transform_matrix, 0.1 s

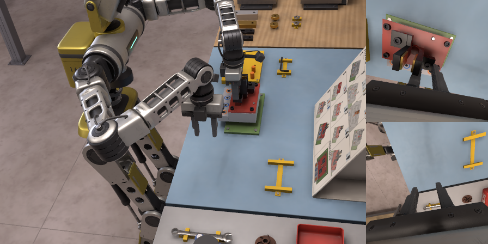R 395 -280 1079, 0 0 -100, 100 1 0, 40. L 438 3 999, 1 1 -100, 4 -100 -1, 22. Base. Camera 670 -1291 2017, -24 72 -65, 97 22 -12
right matrix: -0.005 1.000 0.001 0.395 1.000 0.005 0.001 -0.280 0.001 0.001 -1.000 1.079; gripper: 0.040
left matrix: 0.999 0.044 0.005 0.438 0.044 -0.999 0.006 0.003 0.006 -0.006 -1.000 0.999; gripper: 0.022
base: 0.000 0.000 0.000

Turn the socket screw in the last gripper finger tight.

left matrix: 0.999 0.048 0.004 0.438 0.048 -0.999 0.007 0.003 0.005 -0.006 -1.000 0.999; gripper: 0.027
